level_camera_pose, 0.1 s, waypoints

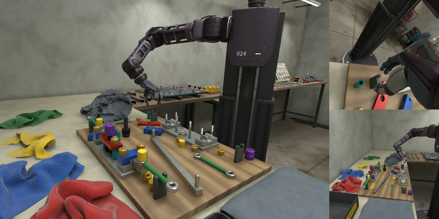R -51 218 944, 0 100 -1, 100 0 -1, 34, tips 12 16 105, 20 63 106, 6 62 106, -8 34 55, -18 33 50. Base. Camera 319, 1 25 97, 100 -3 0
R487554486500600499600500499034t500500500i500500500m500500500r500500500l500500500 B500500500

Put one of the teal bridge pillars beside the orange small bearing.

R483561492500600500599500484035i500501500r500500499l501500500
